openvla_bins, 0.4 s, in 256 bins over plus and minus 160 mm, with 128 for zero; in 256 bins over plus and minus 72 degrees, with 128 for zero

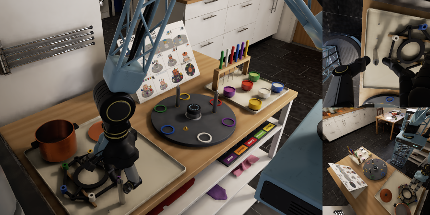R -117 208 794, -4 81 59, -74 -42 52, 32, tips 0 -29 175, 30 125 157, 0 27 178, -30 124 157. Camera 727, 0 -82 -57

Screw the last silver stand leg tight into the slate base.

128 132 130 128 128 128 54 128 128 128 128 128 128 128 128 128 128 128 128
